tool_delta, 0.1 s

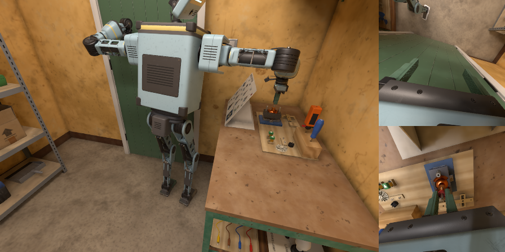R 567 445 1049, 0 100 0, 25 0 97, 17. L -463 234 1483, 0 100 1, -98 0 19, 110. Base. Camera 602, 1 52 85, 100 -1 0

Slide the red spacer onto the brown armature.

R500500512500500500483 B500500500
